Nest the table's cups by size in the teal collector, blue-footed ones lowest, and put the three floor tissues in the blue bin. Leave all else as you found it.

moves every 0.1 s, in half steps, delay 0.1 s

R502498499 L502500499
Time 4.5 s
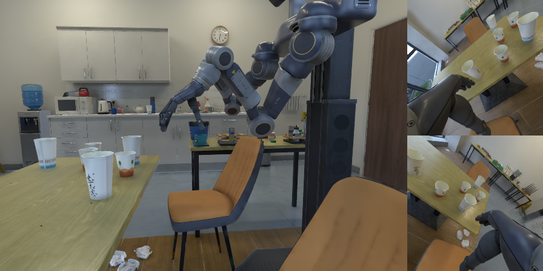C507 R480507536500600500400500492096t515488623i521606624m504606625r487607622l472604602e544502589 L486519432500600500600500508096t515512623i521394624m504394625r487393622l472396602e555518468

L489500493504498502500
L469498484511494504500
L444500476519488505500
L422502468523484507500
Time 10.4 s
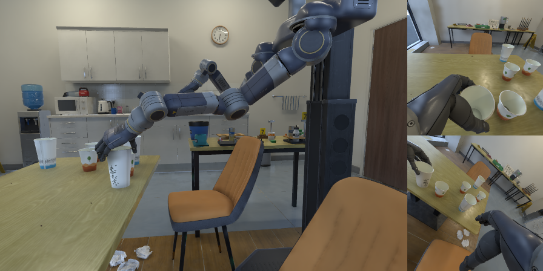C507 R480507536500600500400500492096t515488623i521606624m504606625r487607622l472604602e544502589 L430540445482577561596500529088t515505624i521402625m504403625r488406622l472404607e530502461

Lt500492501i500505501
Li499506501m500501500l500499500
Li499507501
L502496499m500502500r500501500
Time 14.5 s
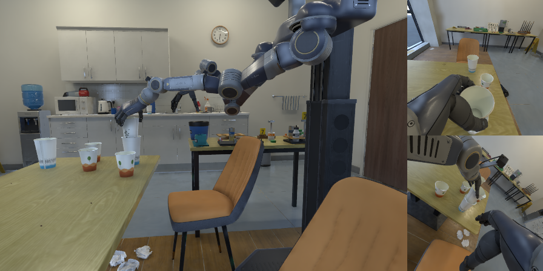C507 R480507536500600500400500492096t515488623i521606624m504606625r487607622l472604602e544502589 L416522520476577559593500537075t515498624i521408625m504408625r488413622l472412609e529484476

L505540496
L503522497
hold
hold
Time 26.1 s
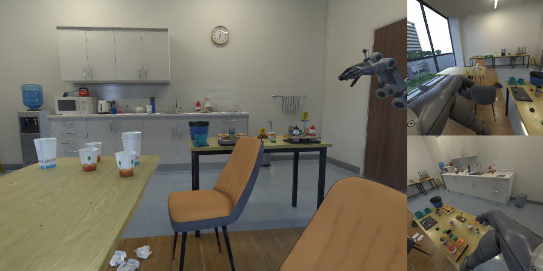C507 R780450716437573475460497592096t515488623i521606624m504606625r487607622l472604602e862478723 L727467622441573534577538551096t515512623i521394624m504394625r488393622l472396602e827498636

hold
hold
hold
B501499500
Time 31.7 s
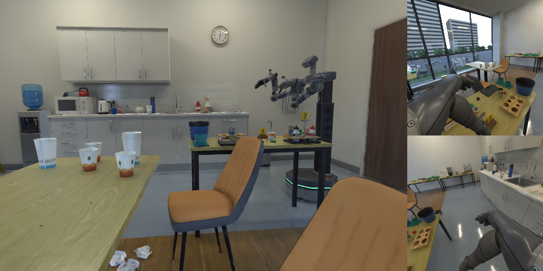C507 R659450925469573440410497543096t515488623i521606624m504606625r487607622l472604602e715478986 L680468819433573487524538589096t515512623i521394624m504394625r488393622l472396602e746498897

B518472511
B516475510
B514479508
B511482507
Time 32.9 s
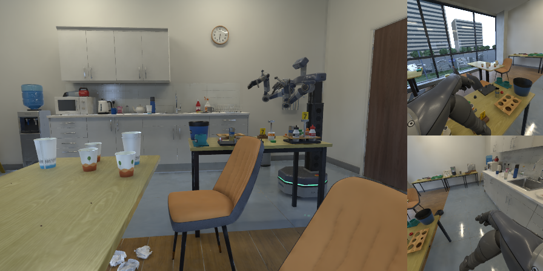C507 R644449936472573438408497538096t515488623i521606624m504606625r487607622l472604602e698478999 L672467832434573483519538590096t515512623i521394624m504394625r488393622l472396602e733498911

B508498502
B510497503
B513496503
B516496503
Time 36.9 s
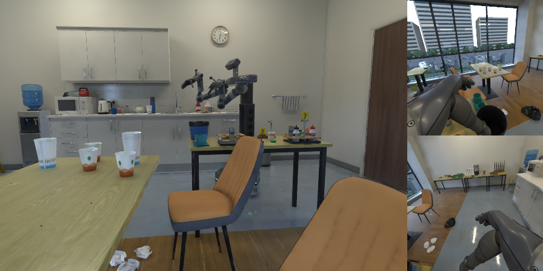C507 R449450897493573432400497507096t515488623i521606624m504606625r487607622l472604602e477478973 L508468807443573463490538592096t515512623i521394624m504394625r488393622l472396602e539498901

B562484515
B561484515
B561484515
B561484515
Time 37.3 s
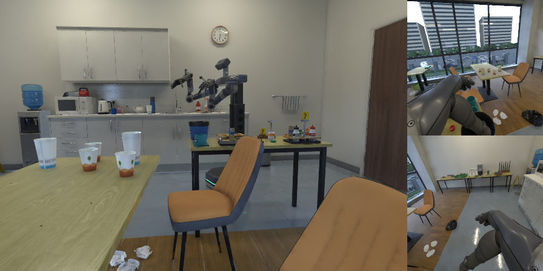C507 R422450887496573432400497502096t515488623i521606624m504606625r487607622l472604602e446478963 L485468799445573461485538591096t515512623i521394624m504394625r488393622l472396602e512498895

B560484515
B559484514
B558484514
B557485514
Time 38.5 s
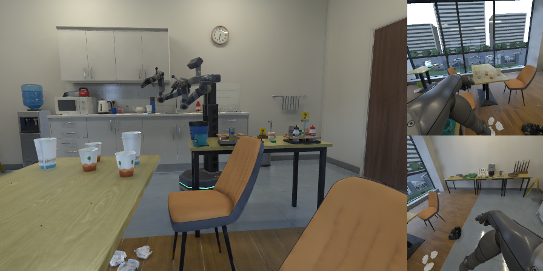C507 R352450852505573432401497490096t515488623i521606624m504606625r487607622l472604602e368478931 L426467773450573454474538589096t515512623i521394624m504394625r488393622l472396602e441498871

B544488511
B542488510
B541489510
B539490509
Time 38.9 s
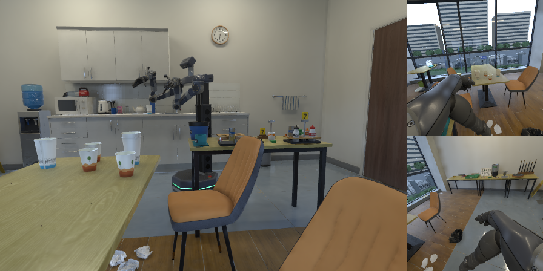C507 R335450841507573432401497486096t515488623i521606624m504606625r487607622l472604602e348478921 L411468764452573452471538588096t515512623i521394624m504394625r488393622l472396602e423498864

B537490509
B535490509
B533491508
B530492507
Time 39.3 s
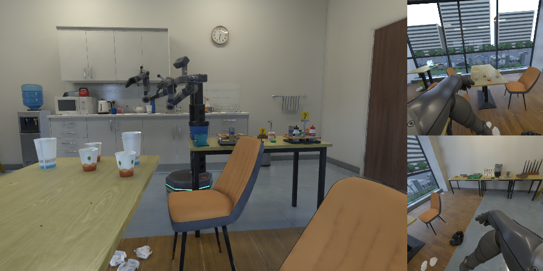C507 R319450830509573433401497483096t515488623i521606624m504606625r487607622l472604602e332478912 L398468756453573451469538587096t515512623i521394624m504394625r488393622l472396602e409498857

B528493507
B526493507
B524493506
B521494505
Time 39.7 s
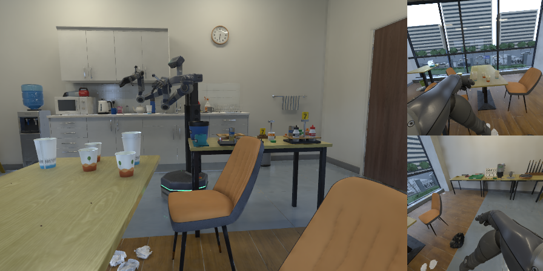C507 R309450823510573433402497481096t515488623i521606624m504606625r487607622l472604602e320478905 L389468751454573450467538586096t515512623i521394624m504394625r488393622l472396602e398498852

B519495504
B516496504
B514496504
B511497503
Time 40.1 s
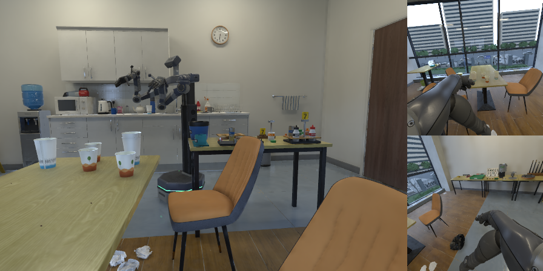C507 R303450819511573433402497480096t515488623i521606624m504606625r487607622l472604602e313478901 L384468747455573449466538586096t515512623i521394624m504394625r488393622l472396602e391498848

B509497502
B507498502
B505499501
hold
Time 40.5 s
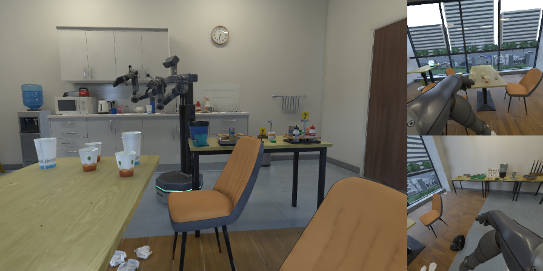C507 R300450817512573433402497480096t515488623i521606624m504606625r487607622l472604602e310478899 L382467746455573449465538586096t515512623i521394624m504394625r488393622l472396602e389498847

hold
hold
hold
hold
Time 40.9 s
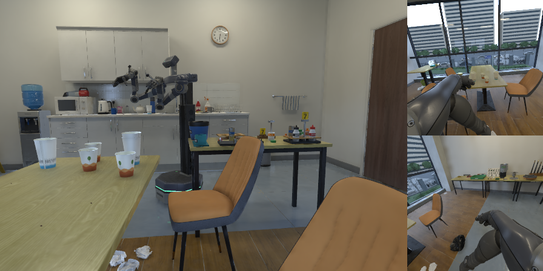C507 R300450817512573433402497480096t515488623i521606624m504606625r487607622l472604602e310478899 L382467746455573449465538586096t515512623i521394624m504394625r488393622l472396602e388498846

hold
hold
B503501501
B508502503
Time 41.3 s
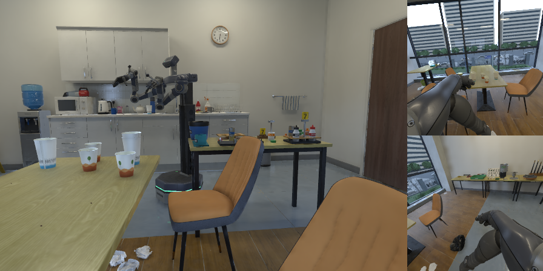C507 R300450817512573433402497480096t515488623i521606624m504606625r487607622l472604602e310478899 L381467746455573449465538586096t515512623i521394624m504394625r488393622l472396602e388498846

B513502504
B517503505
B521504507
B524505508
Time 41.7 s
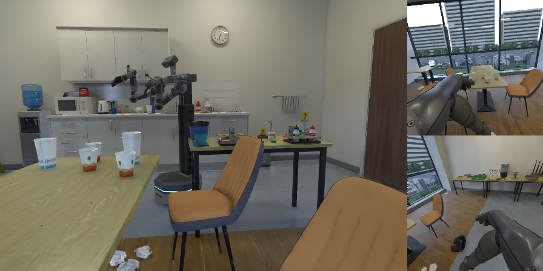C507 R297450810513573433402497478096t515488623i521606624m504606625r487607622l472604602e305478891 L379467740456573449464538585096t515512623i521394624m504394625r488393622l472396602e384498840

B528505509
B532506511
B535507512
B538508513
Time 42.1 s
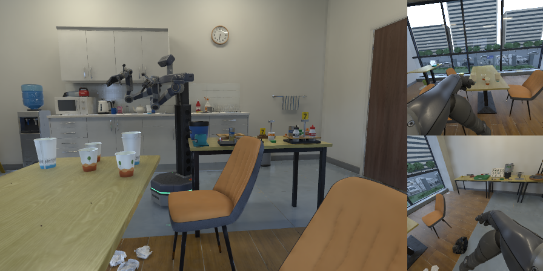C507 R289450794515573434403497475096t515488623i521606624m504606625r487607622l472604602e295478876 L374467727457573447461538584096t515512623i521394624m504394625r488393622l472396602e376498828

B542509514
B545510515
B548510516
B550510517
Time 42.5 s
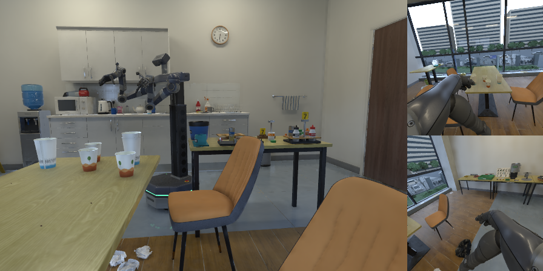C507 R282450775517573434404497471096t515488623i521606624m504606625r487607622l472604602e283478855 L369467711460573445458538582096t515512623i521394624m504394625r488393622l472396602e366498810

B552511518
B554511518
B556512519
B558512519
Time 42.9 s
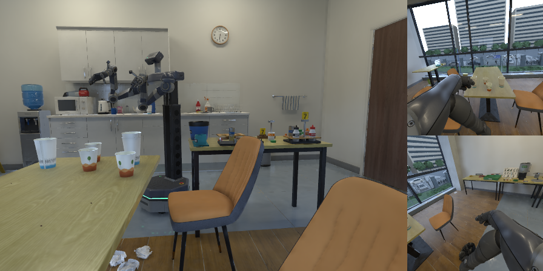C507 R272450749521573435406497466096t515488623i521606624m504606625r487607622l472604602e269478827 L363467690463573443453538580096t515512623i521394624m504394625r488393622l472396602e354498787

B559512520
B560512520
B560513520
B561513520
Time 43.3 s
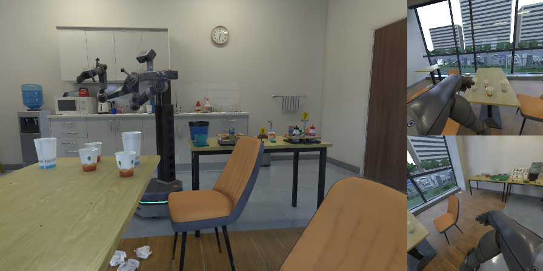C507 R262450714526573437409497459096t515488623i521606624m504606625r487607622l472604602e255478797 L357467662467573441448538576096t515512623i521394624m504394625r488393622l472396602e343498762

B561513521
B561513521
B560513520
B559512519
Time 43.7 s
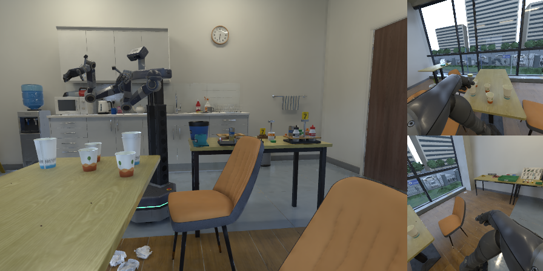C507 R256450686529573438411497454096t515488623i521606624m504606625r487607622l472604602e243478764 L354468639470573439444538573096t515512623i521394624m504394625r488393622l472396602e333498735

B557512519
B556512519
B555512519
B553511518
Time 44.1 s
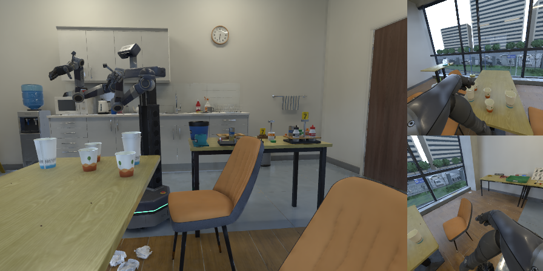C507 R252450657533573440414497449096t515488623i521606624m504606625r487607622l472604602e234478734 L352467615474573437440538570096t515512623i521394624m504394625r488393622l472396602e325498710

B550510517
B548510516
B545509515
B542509514
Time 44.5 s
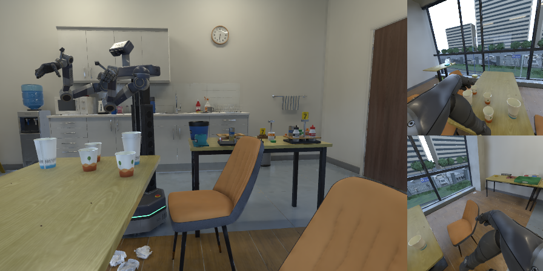C507 R249450630536573442417497445096t515488623i521606624m504606625r487607622l472604602e227478707 L351468594477573436436538567096t515512623i521394624m504394625r488393622l472396602e320498688

B539508513
B536507512
B533506511
B529506510
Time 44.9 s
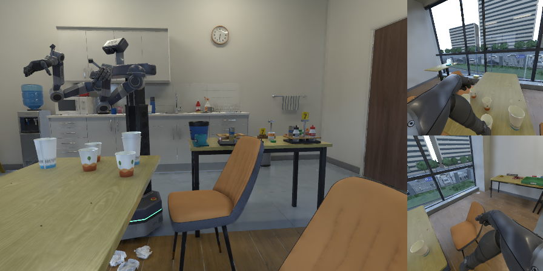C507 R248450610538573444419497442096t515488623i521606624m504606625r487607622l472604602e223478687 L351468578479573435433538564096t515512623i521394624m504394625r488393622l472396602e316498671

B525505508
B521504507
B517503506
B512503504
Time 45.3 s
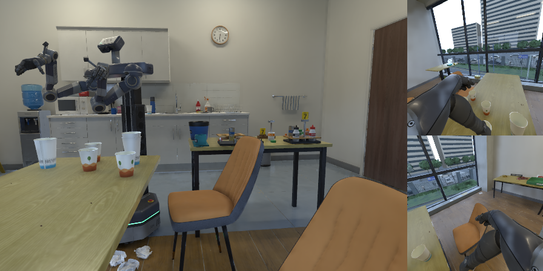C507 R248450597539573445420497440096t515488623i521606624m504606625r487607622l472604602e221478675 L352468568481573435432538563096t515512623i521394624m504394625r488393622l472396602e315498661

B508502502
hold
hold
hold
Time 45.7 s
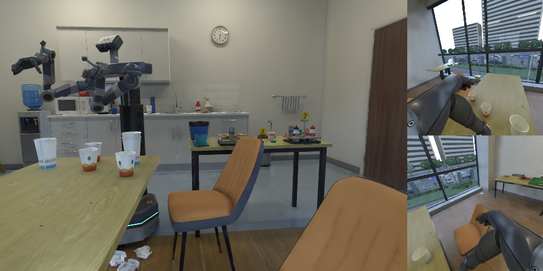C507 R248450594540573445421497439096t515488623i521606624m504606625r487607622l472604602e221478672 L352468565481573435432538562096t515512623i521394624m504394625r488393622l472396602e314498659

hold
hold
hold
R503502500 L503504500
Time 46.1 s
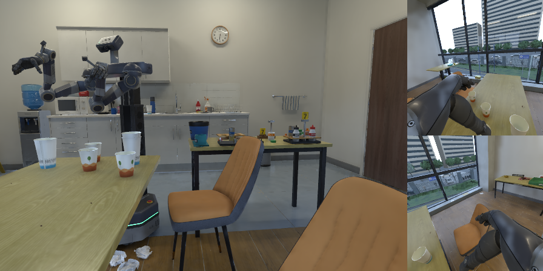C507 R247450594540573445421497439096t515488623i521606624m504606625r487607622l472604602e221478672 L352467565481573435432538562096t515512623i521394624m504394625r488393622l472396602e314498659

R503512503e500514500 L503512503e500514500
R503526503e500528500 L503526503e499528498
R504538502e502540499 L503538500e499540498
R503546500e501548502 L503548500e504548502
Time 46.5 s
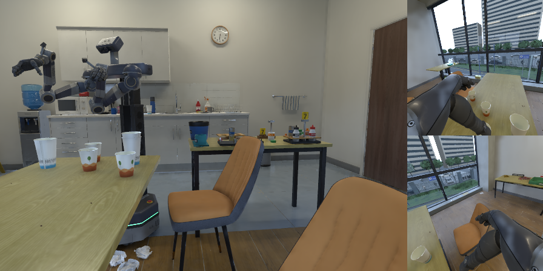C507 R247454594540573445421497439096t515488623i521606624m504606625r487607622l472604602e221484672 L352472565481573435432538562096t515512623i521394624m504394625r488393622l472396602e315504659

R503550500e503552503 L503552500e507552505
R504542502e501544502 L504542502e503544500
R504536502e500538500 L503536503e499538498
R504536502e499538498 L503538503e499538498
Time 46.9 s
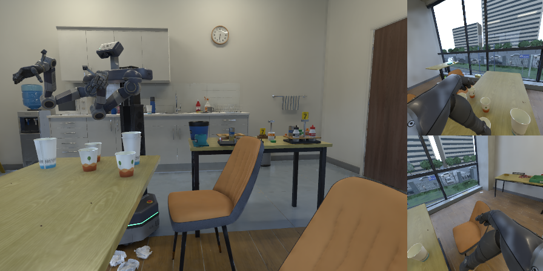C507 R248466594539573445421497439096t515488623i521606624m504606625r487607622l472604602e221494673 L352483565481573435431538562096t515512623i521394624m504394625r488393622l472396602e315514660

R501540502e500542500 L503542500e500542500
R501540502e502542499 L503540500e502540499
R503536500e502540499 L503538500e500538497
R504534502e500536497 L503534503e497536497
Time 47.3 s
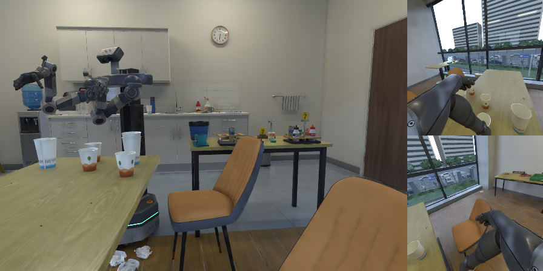C507 R247474594540573445421497439096t515488623i521606624m504606625r487607622l472604602e221503673 L352491565481573435432538562096t515512623i521394624m504394625r488393622l472396602e316523660

R504538502e500540500 L503538503e499540498
R503538500e500540500 L503540500e499540498
R503532500e500536497 L503534500e496534495
R501522502e499526496 L503524500e492524493
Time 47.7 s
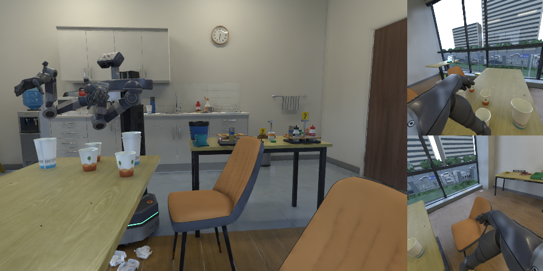C507 R248482594540573445421497439096t515488623i521606624m504606625r487607622l472604602e221511672 L352500565481573435432538562096t515512623i521394624m504394625r488393622l472396602e315531659

R503510503 Le493512495
hold
hold
R503500500
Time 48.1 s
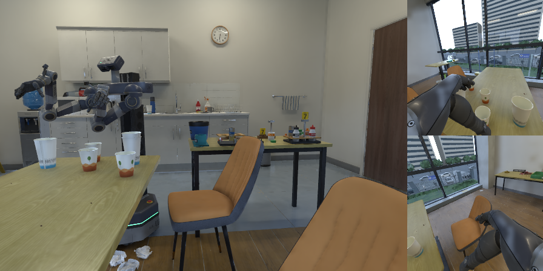C507 R248484594540573445421497439096t515488623i521606624m504606625r487607622l472604602e221513672 L352502565481573435431538562096t515512623i521394624m504394625r488393622l472396602e314532659

hold
R504500499 L503502500
R513508487499496498500 L520508496497496505500
R522516470495492497500 L544516490494490512500
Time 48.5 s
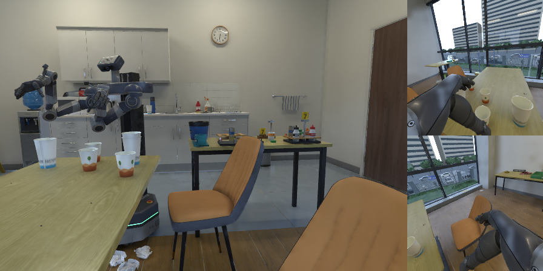C507 R248484594540573445421497439096t515488623i521606624m504606625r487607622l472604602e221513672 L352502565481573434431538562096t515512623i521394624m504394625r488393622l472396602e315533658

R531526449492488493500 L567526482491484518500
R542536435491486489500 L584534476488480520500
R547540428491484489500 L592538474486478524500
R549542427490484490500e532536482 L595538474485478525500e523524468
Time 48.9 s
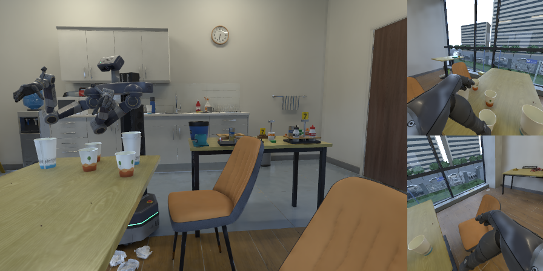C507 R256491581550567445427498432096t515488623i521606624m504606625r487607622l472604602e227522667 L367508560481565427419532550096t515512623i521394624m504394625r488393622l472396602e319538652

R549542427490486490500e530532483 L594540473485478523500e526524471
R547544428491488489500 L591540473484476521500e527524470
R549546430494490489500 L590542471482476522500e527522470
R549546430494492492500 L587542468482478522500
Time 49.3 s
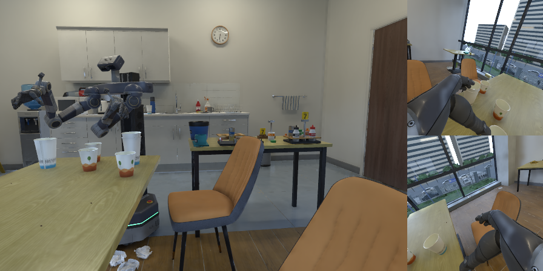C507 R268502563561559448435500424096t515488623i521606624m504606625r487607622l472604602e234528663 L390518553484550415406520529096t515512623i521394624m504394625r488393622l472396602e325543645

R550546431494492492500 L586544466482478522500
R550548431495494491500 L583546466481478521500
R548546435497496493500 L578548463479480519500
R545542441496496495500 L572548462479482519500
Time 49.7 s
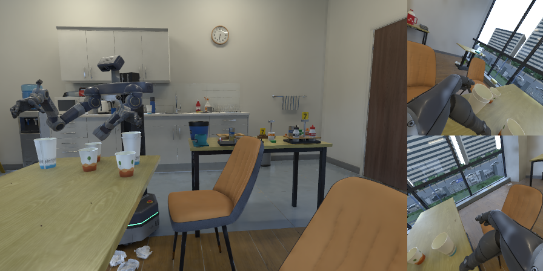C507 R279512548568554450440501420096t515488623i521606624m504606625r487607622l472604602e243531657 L408527544491535407401507512096t515512623i521394624m504394625r488393622l472396602e331547638

R536534453497498497500e525498480 L556538468484486515500
R525524470497500497500 L535526477488490510500
R510510487 L517512489
R502502499
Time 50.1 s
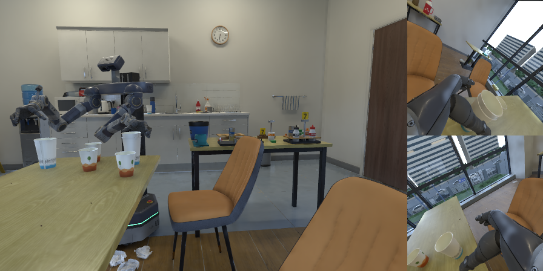C507 R285518540569552450441501419096t515488623i521606624m504606625r487607622l472604602e247531654 L417534538496526404400500504096t515512623i521394624m504394625r488393622l472396602e335548634

R500498503500500500500
hold
hold
hold
L498498501
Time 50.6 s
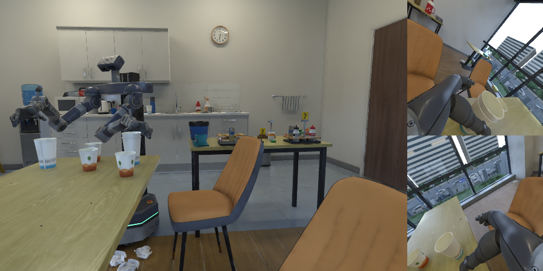C507 R284518540569552450441501419096t515488623i521606624m504606625r487607622l472604602e247531654 L418533538496526404400500504096t515512623i521394624m504394625r488393622l472396602e335548634

R498498504 L497498503
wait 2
R500498503
hold
L501500494
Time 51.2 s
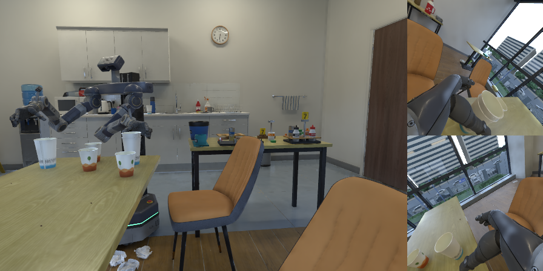C507 R284518540569552450441501419096t515488623i521606624m504606625r487607622l472604602e247531654 L417533538496526404400500504096t515512623i521394624m504394625r488393622l472396602e334547634

L499506480498498501500
L499514467
L499520460
L499522457499500498500
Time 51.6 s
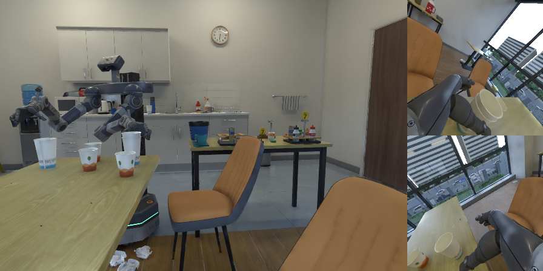C507 R284518540569552450441501419096t515488623i521606624m504606625r487607622l472604602e247531654 L417536533497526403400499503096t515512623i521394624m504394625r488393622l472396602e334545630

L499524457
L500522462
L499518467
L498512478
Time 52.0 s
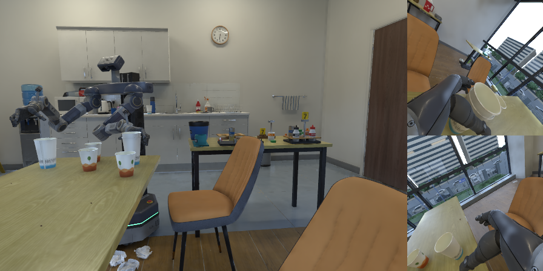C507 R284518540569552450441501419096t515488623i521606624m504606625r487607622l472604602e247531654 L417541523497525403400500503096t515512623i521394624m504394625r488393622l472396602e336543625

L498504491
hold
hold
hold
hold
